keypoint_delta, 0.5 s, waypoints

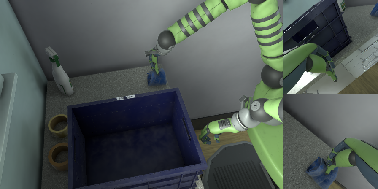R 50 908 864, 6 98 -16, -34 17 93, 4, tips 14 26 147, 23 46 144, 6 45 144. L 262 891 464, 0 100 0, 100 0 1, 21, tips 15 -23 147, 23 -59 144, 6 -59 143. Camera 1885, -2 79 62, 100 3 0

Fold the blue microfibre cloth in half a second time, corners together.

R498512505499502508501500500t501512500i499494498m500496498 L500500500496500500505500500t500500500i500500500m500500500
